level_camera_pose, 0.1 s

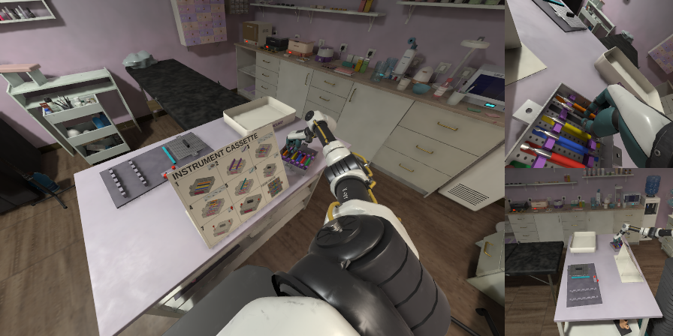R 211 576 679, -5 100 3, -80 -5 60, 0, tips 15 36 124, 16 56 126, 7 45 65, -10 41 57, -22 41 52. Base. Head -40 45. Camera 624, 1 73 69, 100 -1 0
R553644420495600503420495560000t500500500i500500500m500500500r500500500l500500500 B500500500 E500500

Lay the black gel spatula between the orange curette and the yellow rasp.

R553648420495600503420495560000t501507498i501493498r500500501l501499501
